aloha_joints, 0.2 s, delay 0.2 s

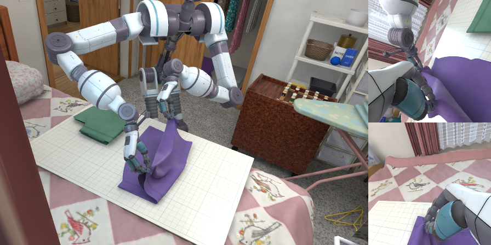R joints 64 79 -67 112 -155 42 -45, 694 -448 136, 46 49 -74, 57 -81 -17, 0, tips 21 53 151, 29 72 154, 5 68 153. L joints 66 6 -78 128 3 -100 14, 454 -221 206, 48 22 -85, -45 89 -2, 0, tips 22 -50 152, 29 -69 155, 6 -67 152. Torso joints 465. Base. Camera 1452 -826 978, -67 47 -57, 48 86 14
[1.159, 0.111, -1.367, 2.230, 0.051, -1.751, 0.245, 0.00, 0.022, -0.050, 0.152, 0.029, -0.069, 0.155, 0.006, -0.067, 0.152, 1.126, 1.379, -1.161, 1.959, -2.701, 0.737, -0.790, 0.00, 0.021, 0.053, 0.151, 0.029, 0.072, 0.154, 0.005, 0.068, 0.153, 0.465, 0.000, 0.000, 0.000]

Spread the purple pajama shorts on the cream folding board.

[1.141, 0.079, -1.457, 2.200, -0.045, -1.762, 0.261, 0.00, 0.025, -0.073, 0.142, 0.029, -0.051, 0.147, 0.006, -0.064, 0.151, 0.873, 1.377, -0.953, 1.961, -2.850, 0.670, -0.698, 0.00, 0.025, 0.075, 0.141, 0.029, 0.054, 0.147, 0.007, 0.063, 0.151, 0.466, 0.000, 0.000, 0.000]
